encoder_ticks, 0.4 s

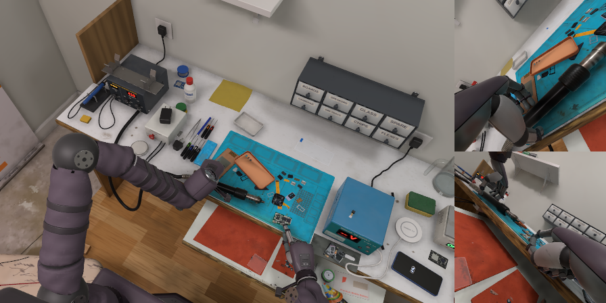R joints -98 -51 -122 135 -47 -22 -41, 545 -262 752, 49 29 -82, 71 42 57, 0, tips 35 89 106, 30 118 140, 6 32 67, -9 29 61, -21 30 56. L joints 1 39 17 124 -118 46 111, 607 78 803, 4 16 -99, -100 -4 -5, 44, tips 15 -12 140, 21 -72 141, 4 -71 141, -13 -67 136, -28 -71 121. Torso joints 439. Camera 75 -186 1932, 51 21 -84, 46 -89 6
934,1472,661,3582,1513,1795,1579,0,35,89,106,30,118,140,6,32,67,-9,29,61,-21,30,56,2063,2492,2247,3459,710,2576,3310,44,15,-12,140,21,-72,141,4,-71,141,-13,-67,136,-28,-71,121,439

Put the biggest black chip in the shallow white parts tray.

933,1464,656,3579,1511,1795,1573,0,35,89,105,30,118,140,6,31,67,-9,29,61,-21,30,57,2050,2449,2260,3461,775,2568,3260,45,15,-12,140,21,-71,141,4,-73,141,-12,-73,136,-28,-75,121,439
